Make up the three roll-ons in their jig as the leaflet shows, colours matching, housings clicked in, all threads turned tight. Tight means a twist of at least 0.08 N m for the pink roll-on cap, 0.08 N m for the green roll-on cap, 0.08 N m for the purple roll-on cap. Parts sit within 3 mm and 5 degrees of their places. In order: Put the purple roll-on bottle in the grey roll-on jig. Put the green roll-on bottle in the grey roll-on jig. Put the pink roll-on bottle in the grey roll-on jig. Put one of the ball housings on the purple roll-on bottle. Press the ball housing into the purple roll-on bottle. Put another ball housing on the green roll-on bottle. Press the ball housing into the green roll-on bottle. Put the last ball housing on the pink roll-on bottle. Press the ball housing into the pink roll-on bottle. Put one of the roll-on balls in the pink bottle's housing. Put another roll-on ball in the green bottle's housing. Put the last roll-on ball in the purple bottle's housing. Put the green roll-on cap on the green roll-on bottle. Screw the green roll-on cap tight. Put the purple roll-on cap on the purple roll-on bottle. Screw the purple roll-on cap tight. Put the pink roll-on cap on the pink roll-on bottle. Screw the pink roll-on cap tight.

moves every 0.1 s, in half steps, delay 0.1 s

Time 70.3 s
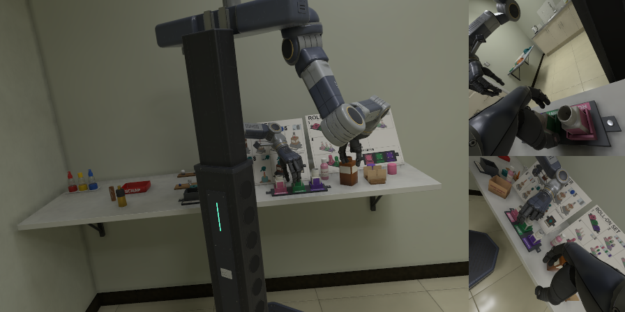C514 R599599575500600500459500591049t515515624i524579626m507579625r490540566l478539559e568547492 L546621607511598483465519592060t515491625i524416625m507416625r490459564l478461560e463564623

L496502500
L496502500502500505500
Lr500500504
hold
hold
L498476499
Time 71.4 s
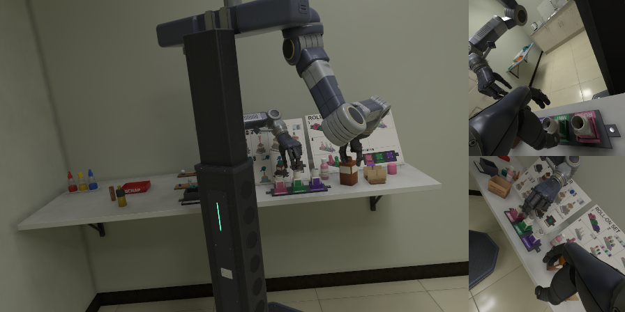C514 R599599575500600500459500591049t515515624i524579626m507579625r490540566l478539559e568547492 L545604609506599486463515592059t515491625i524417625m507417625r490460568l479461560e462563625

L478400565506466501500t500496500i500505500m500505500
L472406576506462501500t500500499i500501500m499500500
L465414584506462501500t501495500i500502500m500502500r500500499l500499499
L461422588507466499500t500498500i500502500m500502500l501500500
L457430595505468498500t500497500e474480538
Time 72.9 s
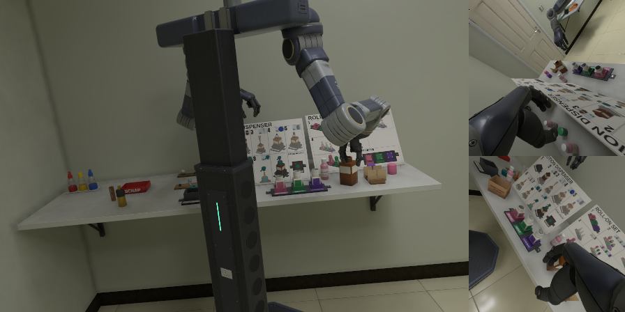C514 R599599576500600500459500591049t515515624i524579626m507579625r490540566l478539559e568547491 L510559685514599506410510543042t515482624i524425625m506425625r490460566l478461560e443549644

L444584567511490501500e485504482
L449598554511492501500
L453606543509494500500
L463608530508496502500
L471604523
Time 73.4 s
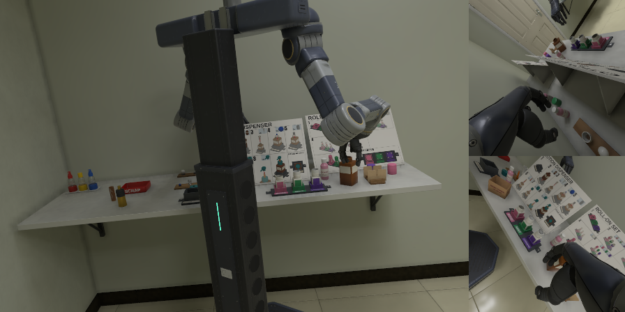C514 R599599576500600500459500591049t515515624i524579626m507579625r490540566l478539559e568547491 L495583704513598515407507535042t515482624i524425625m506425625r490460566l478461560e441551639

L482598515503498504500
L491592509502498505500e510502503
L500584504501498507500
L504572505501498507500
L506554501498498508500
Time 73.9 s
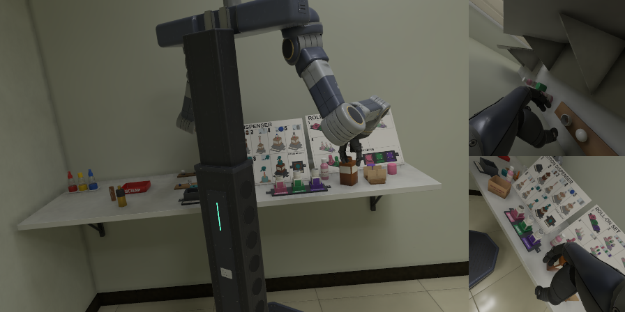C514 R599599576500600500459500591049t515515624i524579626m507579625r490540566l478539559e568547491 L491611708509598517406502534042t515482624i524425625m506425625r490460566l478461560e444552639

L507534499499498506500
L505516498500500504500
hold
L499498497
hold
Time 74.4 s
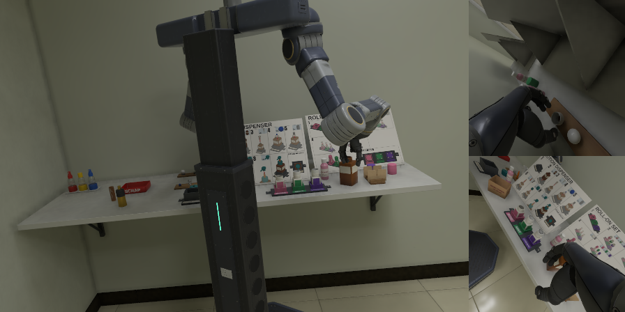C514 R599599576500600500459500591049t515515624i524579626m507579625r490540566l478539559e568547491 L492620709504599516406498533042t515482624i524425625m506425625r490460566l478461560e447552641

hold
hold
L501498498
L502498497
hold
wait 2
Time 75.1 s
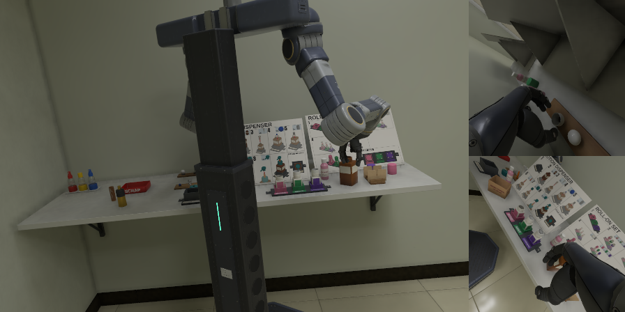C514 R599599576500600500459500591049t515515624i524578626m507579625r490540566l478539559e568547491 L492619708504599516406498533042t515482624i524425625m506425625r490460566l478461560e447552641

L499514497501500498500
L500530496500500496500t500496500i500504500m500504500
L502534497t500495500m500505500
L500530500501498498500i500504500
L498516499t500496500i500504500m500505500
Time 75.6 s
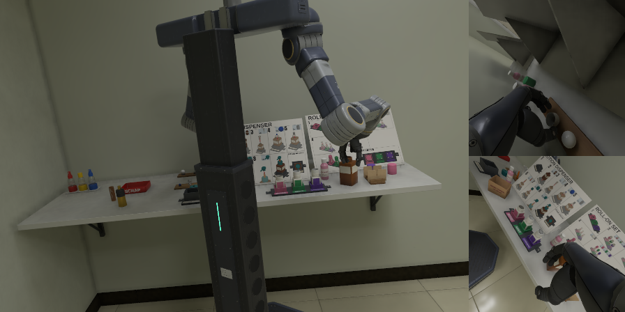C514 R599599576500600500459500591049t515515624i524578626m507579625r490540566l478539559e568547491 L493626708506599516406500533035t515478624i524428625m506429625r490460566l478461560e448552641

Lt500496500i500504500m500505500
Li500504500m500505500
Lt500496500i500504500m500505500
Lt500501500i500504500m499500500
Li500504500m500499500
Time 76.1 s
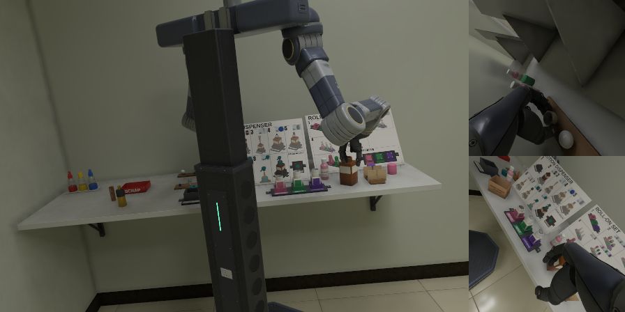C514 R599599576500600500459500591049t515515624i524579626m507579625r490540566l478539559e568547491 L492627708506598517405500532025t515474624i524434625m506434626r490460566l478461560e449552642

Li500505500
Lt500495499i500500499m500503499r500500499
L498496499t501490498i500501499m500505498r500500497l501500498
L495478497500502500500t501491498i499500499m500504499
L490458494500504500500t501493499i499502500r500500497l501500497
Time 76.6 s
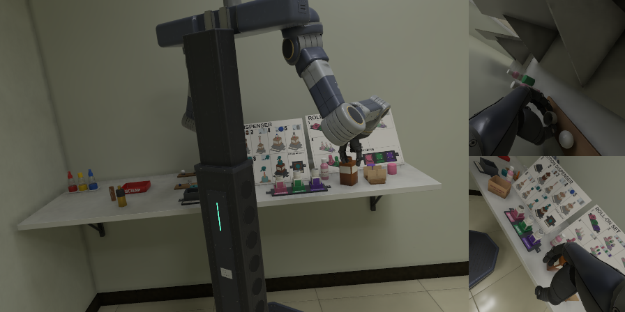C514 R599599576500600500459500591049t515515624i524579626m507579625r490540566l478539559e568547491 L492626708506598516405500532024t515474624i524435625m506435625r490460565l479461559e449552642

L474450485500510500500i499504499r500500497
L455450475500516500500t500492499m500505499r500500497l501500498e466498483
L436448467500524500500t500491498i500505499m500505498r500500497l501500498
L422448464501530503500t501490498m500505498r500500497l500500498
L409450459503540504500t501488497i499505499m500506498l500500498
